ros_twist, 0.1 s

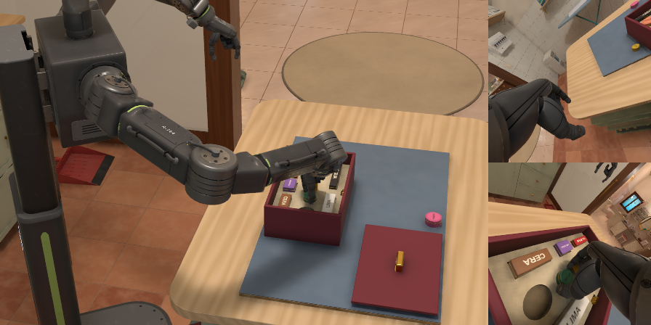R 491 -318 79, 1 0 -100, 15 99 0, 22, tips 12 15 105, 12 61 105, 6 37 54, -9 35 48, -18 35 44. L 464 198 212, 0 0 -100, -98 22 0, 32, tips 13 -8 104, 12 -70 106, 5 -37 62, -9 -34 55, -18 -33 50. Base. Camera -162 -1744 1180, 28 79 -54, 94 -34 -2

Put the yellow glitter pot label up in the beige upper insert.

right_twist: {linear: {x: 0.001, y: 0.002, z: 0.006}, angular: {x: 0.00, y: 0.00, z: 0.00}}
right_gripper: {position: 0.023}
right_thumb: {thumb_x: 0.000, thumb_y: 0.000, thumb_z: 0.000}
right_index: {index_x: 0.000, index_y: 0.000, index_z: 0.000}
right_middle: {middle_x: 0.000, middle_y: 0.000, middle_z: 0.000}
right_ring: {ring_x: 0.000, ring_y: 0.000, ring_z: 0.000}
right_little: {little_x: 0.000, little_y: 0.000, little_z: 0.000}
left_twist: {linear: {x: 0.000, y: 0.000, z: 0.000}, angular: {x: 0.00, y: 0.00, z: 0.00}}
left_gripper: {position: 0.032}
left_thumb: {thumb_x: 0.000, thumb_y: 0.000, thumb_z: 0.000}
left_index: {index_x: 0.000, index_y: 0.000, index_z: 0.000}
left_middle: {middle_x: 0.000, middle_y: 0.000, middle_z: 0.000}
left_ring: {ring_x: 0.000, ring_y: 0.000, ring_z: 0.000}
left_little: {little_x: 0.000, little_y: 0.000, little_z: 0.000}
cmd_vel: {linear: {x: 0.000, y: 0.000}, angular: {z: 0.00}}
